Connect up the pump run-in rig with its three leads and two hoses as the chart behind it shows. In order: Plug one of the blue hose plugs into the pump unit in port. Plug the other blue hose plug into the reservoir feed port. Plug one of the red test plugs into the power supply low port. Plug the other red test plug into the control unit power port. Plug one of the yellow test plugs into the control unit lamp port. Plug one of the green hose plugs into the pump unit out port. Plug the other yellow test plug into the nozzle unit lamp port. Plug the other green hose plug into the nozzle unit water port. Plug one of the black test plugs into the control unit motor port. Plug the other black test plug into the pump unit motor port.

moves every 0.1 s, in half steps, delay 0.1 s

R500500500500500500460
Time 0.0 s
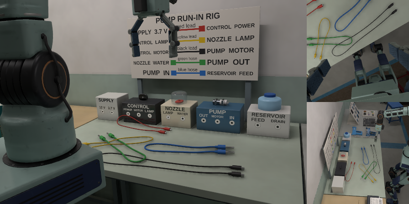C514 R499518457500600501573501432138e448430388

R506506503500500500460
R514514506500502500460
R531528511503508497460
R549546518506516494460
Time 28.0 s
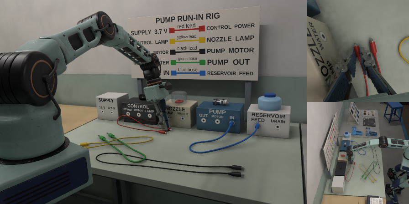C514 R507599531518598488445500417012e457497467

R527500487 B496514500
R524500487 B496513500
R523500489 B496512500
R518500490 B496511500
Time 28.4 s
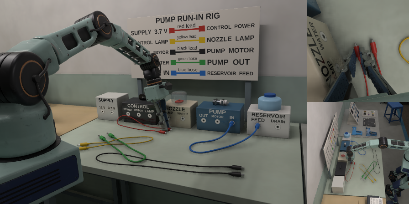C514 R507599531519598488445500417012e454496469

R516500493 B497509500
R511500494 B498507500
R510500496 B499504500
hold
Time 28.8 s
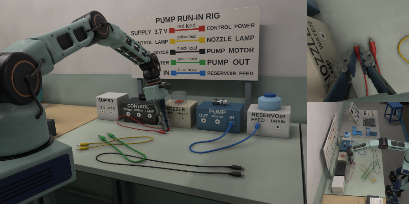C514 R506599531519598488445500417012e452496470

hold
hold
hold
R499486501
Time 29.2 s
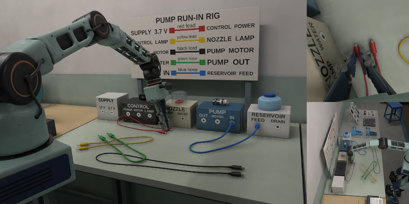C514 R507599531519598488445500417012e452496470

R493468501500498500500
R473442504500490500500
R452428508500480500500
R426434514499460501500
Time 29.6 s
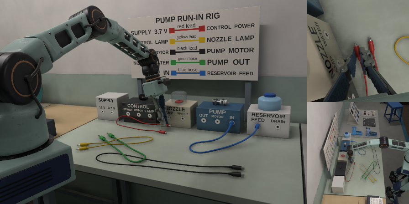C514 R505592531519598489448501415012e450490469

R409452514497442500500
R401468514497434500500
R398476514499432501500
R401486514499434501500
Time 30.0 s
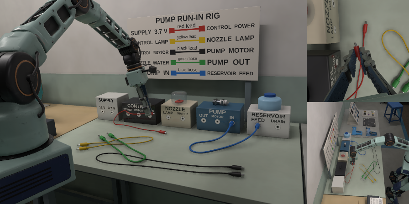C514 R486581534522597497484500401012e439474464

R398490514499432501500
R395494517499432501500
R398496517499432501500
R398502520499432501500
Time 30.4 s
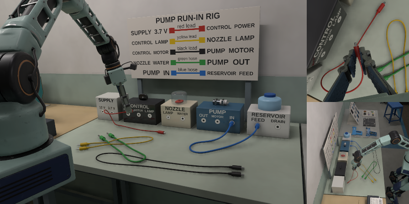C514 R464578537521597508535500406012e431465459

R398506522500432503500
R401514525500434503500
R405518530500440503500
R417526532499456501500
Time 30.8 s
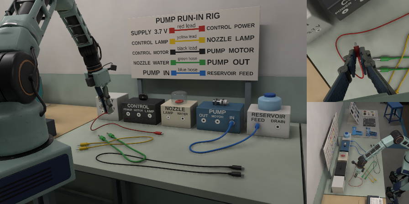C514 R442580542514598517576500436012e428462458

R431530535500472500500
R452528528
R476518518501496501500
R492508508
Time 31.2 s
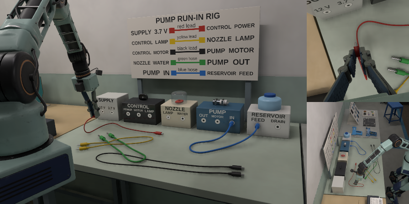C514 R427585549510598519589499455012e425469463

hold
hold
hold
R514502517
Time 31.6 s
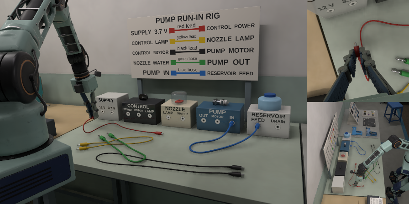C514 R426586550509598519590500456012e425470463

R531506534
R544510547497502500500
R547508552497502500500
R541506550499502501500
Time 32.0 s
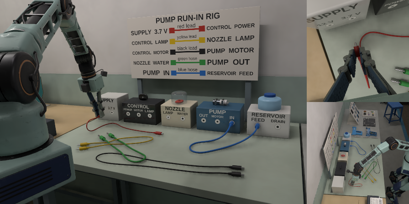C514 R433588558510598518589499455012e428476467

R530506541
R520502528
R511500523
R507500518
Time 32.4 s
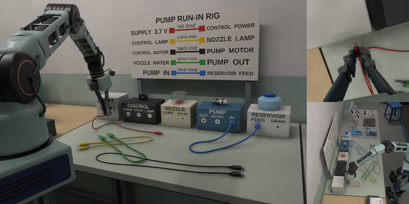C514 R439588566509598517589500454012e432487472

R507500516
R508498517
R513500518
R514498523
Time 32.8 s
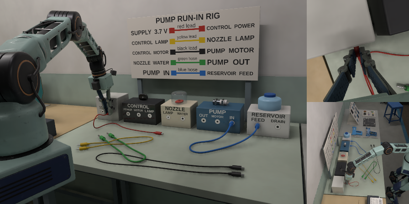C514 R440589568508598516589500454012e432492473

R514498525503500497500
R514498525
hold
hold
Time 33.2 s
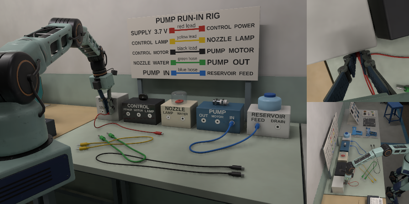C514 R440589570509599515589499455012e432497475

R506498508
R501498499
R500498497
hold
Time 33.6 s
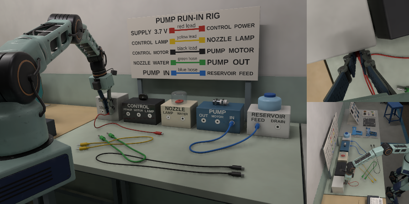C514 R440589570509598517589500455012e432494474

hold
R501496499499500501515
hold
hold
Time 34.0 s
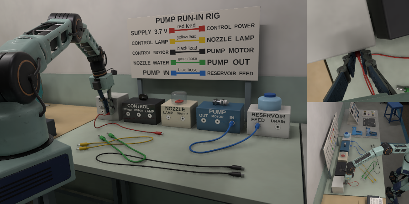C514 R441588570509598517589500455020e432493474

hold
R499498499
R499488493
R499472484501502499500
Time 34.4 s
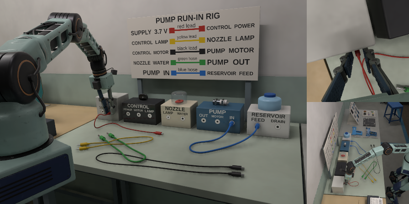C514 R440588569509598517589500455027e432493474

R507450462501508499500
R518438439501518499500
R538446428504538499500
R554466429506558494500
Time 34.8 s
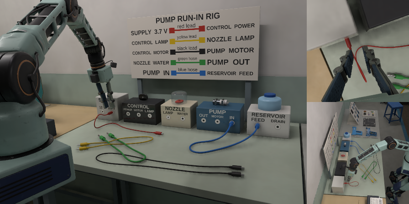C514 R443577560512598518584500446027e432478468

R564480436506568492500
R568488444506568492500
R578496448504570493500
R579502452503570492500
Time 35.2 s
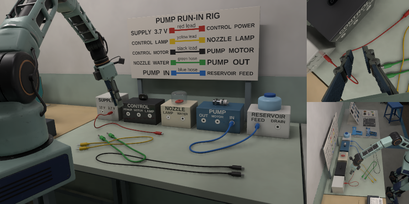C514 R457573546524596514548501412027e428465460

R579508455501570490500
R578510456500568489500
R581514456500570489500
R576520458499568490500
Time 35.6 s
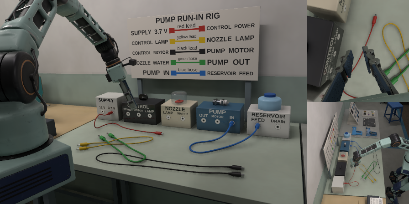C514 R475575536534594499497500400027e426468462

R575524456497568489500
R571526458496564490500
R565530458497552492500
R558532462497538494500
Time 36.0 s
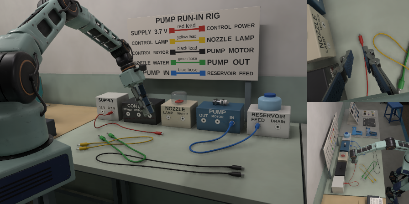C514 R491580527535591479449500414027e430479468

R541524470499522496500
R523516483
R508508492500502500500
R503502497500500500500
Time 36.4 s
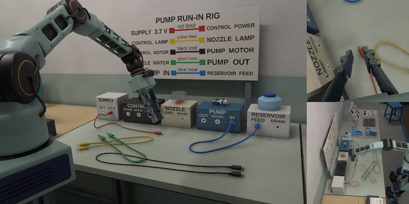C514 R498585521534590474438500422027e435485471

hold
hold
R496508499500494500500e500494497
R492520497500486500500e494490497
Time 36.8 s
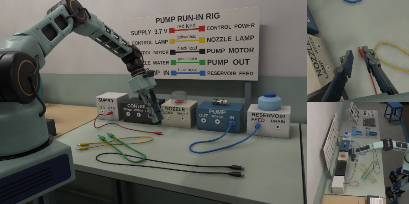C514 R498585521534590474438501421027e436485471

R489532497499474501500
R489542497499466501500
R492546497500476500500
R497542497
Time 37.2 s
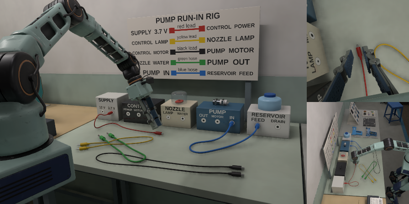C514 R496593520538590480454500411027e434483470

R500532500
R500520500500500500473
hold
hold
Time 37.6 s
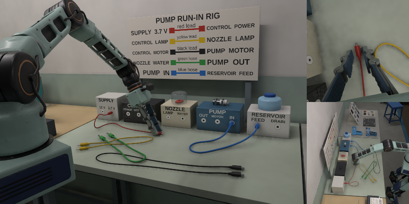C514 R496599521539590481456500410022e433486471

hold
hold
hold
hold
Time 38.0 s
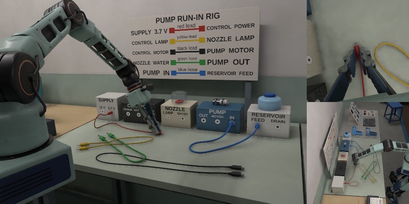C514 R496599520539590481456500410012e433486471

hold
R500488500
R496470501500498500500
R486442506500486500500
R470426510500472500500
R453434513499454501500
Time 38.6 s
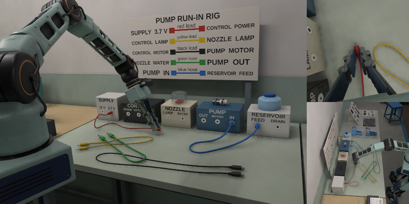C514 R495592521539590483460500408012e431481469

R439450515499438501500
R432468514499432499500
R425476515500430500500
R425484515499432501500
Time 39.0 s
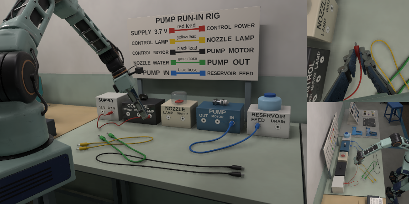C514 R482581524543590501502500400012e424465460

R424490517497432503500
R425496518499432501500
R425502521499432501500
R426510525500430503500
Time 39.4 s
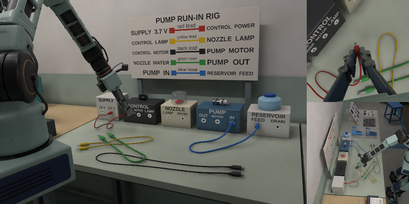C514 R466578527537590522551499414012e421455451

R432516528500434503500
R441526534500446503500
R452532537501462501500
R469530531501480501500
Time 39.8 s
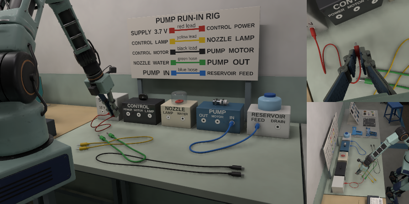C514 R451582533523591536585499448012e426454450

R483522520
R493510510
R499502504500500500500
hold
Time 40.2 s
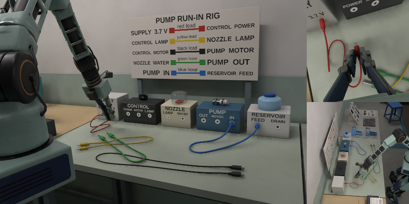C514 R446587538519590538590500455012e426458454

R501500499
R501502501
R516502516
R530504533
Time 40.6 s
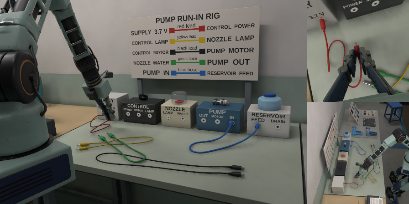C514 R447587539519590538590500456012e427458454

R541508547
R548510554
R541508550
R531504540
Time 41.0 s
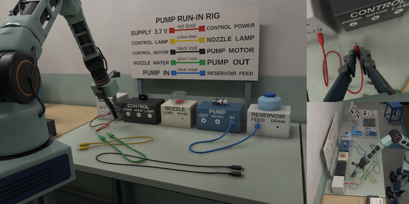C514 R455588548519591537589500455012e435464458

R518502530
R511500523e514516509
R508500517e510512507
R507498516e508510506
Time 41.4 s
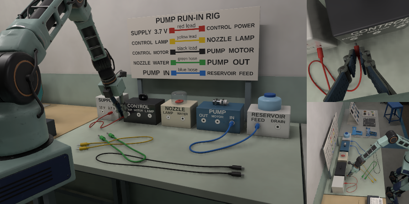C514 R460589555519591538590500455012e439469461

R507500516e506512506
R511500517501502499500e507514507
R513500521e507514507
R514498525e508514508
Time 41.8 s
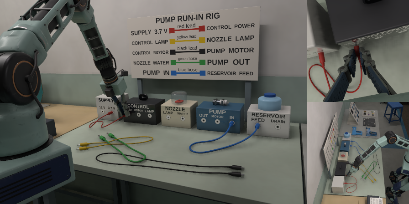C514 R461589557519591537589500455012e441472462

R514498523e506510506
Re500504503
hold
hold
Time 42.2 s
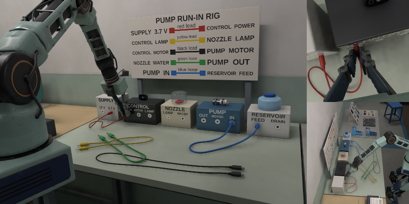C514 R461589559519591536589500455012e443473463

R506496506
R503496497
R501496496
hold
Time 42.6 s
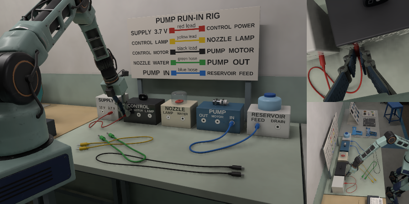C514 R461589559519590538589500455012e442472463

hold
R503498497499500499515
hold
R500498497500500500500
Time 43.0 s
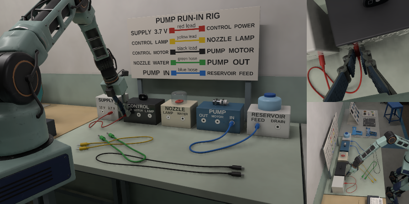C514 R461588558519590538589500455019e441472463

hold
R497494497
R496482493
R489466477500496500500
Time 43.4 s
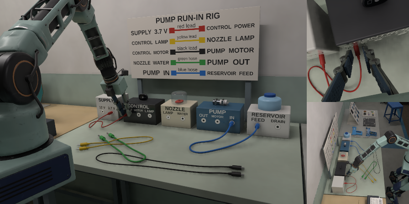C514 R461587558519590538589500455027e441471462

R479450456500488500500
R472448441500472500500
R470460439499452501500
R472476441499438501500
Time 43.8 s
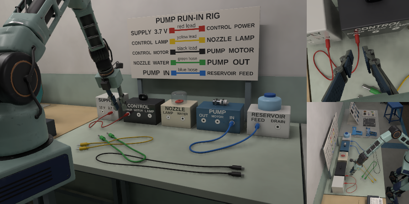C514 R456578548514590541595499469027e442460453

R470484442499432501500
R469488443499432501500
R472490443499432501500
R472494441497430503500
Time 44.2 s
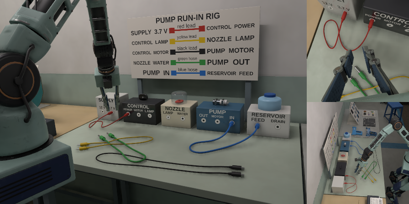C514 R450574535494590542598499518027e459455440

R470498442499430504500
R470500442500430503500
R472504441500430503500
R472508441499430501500
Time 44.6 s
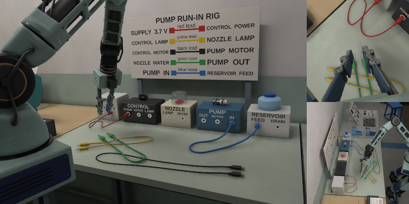C514 R444574522474591533577499564027e479461429

R473512442499432501500
R473514442499432501500
R476518442499434501500
R475520443499434501500e535558504
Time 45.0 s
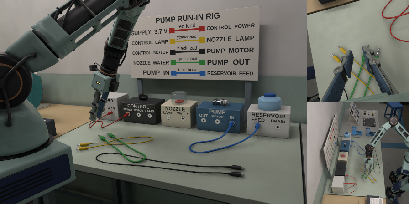C514 R438576509461591515535499594027e491471425

R476524445499434501500e527556513
R479526448499442501500
R479528450499456501500
R482526456499470501500
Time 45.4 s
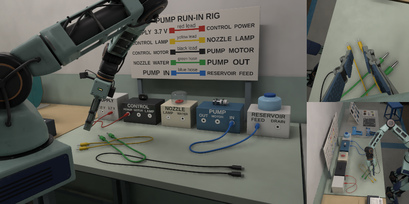C514 R433582497458591496491500600027e496482426

R487520470499486501500
R493512484500494500500
R497504492
hold
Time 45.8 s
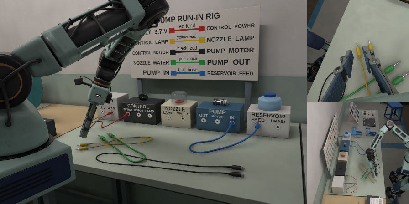C514 R431585491458590492480500598027e497484427

R500500500
hold
R500510500499502499500
R499526499
R499540499500504500500
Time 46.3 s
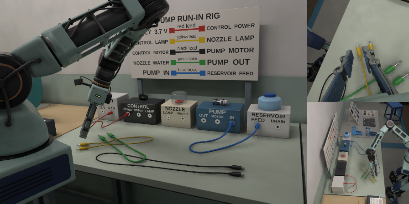C514 R431586491459591492481500598027e497484427

R499552499
R500550500500502500500
R500536500
R500518500
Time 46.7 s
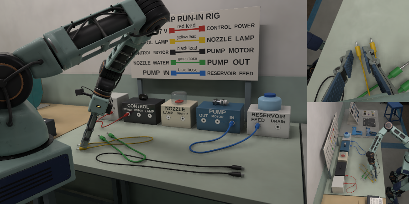C514 R431596491458591492483501598027e498489430

hold
hold
R500502500500500500473
hold
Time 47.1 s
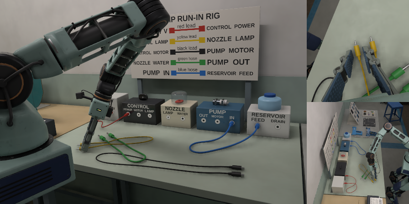C514 R431598491458591492483500598027e498490431

hold
hold
hold
hold
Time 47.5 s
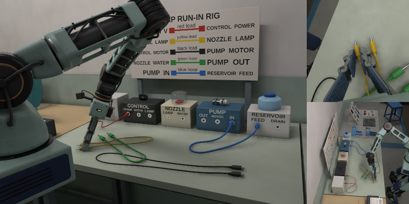C514 R431598491458591492483500598012e498490431

hold
hold
R500486500
R501470501500502500500
R510450507500512500500
